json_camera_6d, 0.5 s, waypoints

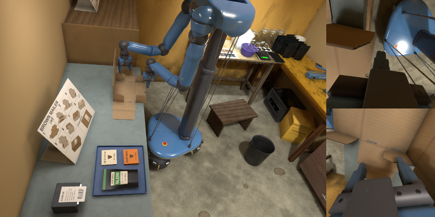R -300 -301 1824, -7 71 70, -84 33 -42, 75. L -125 -182 1861, -16 71 69, 98 3 20, 0. Base. Camera 1983, 16 -71 -69
{"right": {"position": [-0.300, -0.301, 1.824], "rotation": [0.531, 0.617, -0.581, -0.845, 0.332, -0.420], "gripper": 0.075}, "left": {"position": [-0.125, -0.182, 1.861], "rotation": [-0.121, -0.708, 0.696, 0.980, 0.026, 0.197], "gripper": 0.000}, "base": [0.000, 0.000, 0.000]}

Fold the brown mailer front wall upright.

{"right": {"position": [-0.292, -0.293, 1.833], "rotation": [0.516, 0.616, -0.595, -0.856, 0.342, -0.389], "gripper": 0.076}, "left": {"position": [-0.131, -0.172, 1.867], "rotation": [-0.104, -0.708, 0.699, 0.982, 0.038, 0.185], "gripper": 0.000}, "base": [0.001, 0.000, 0.000]}
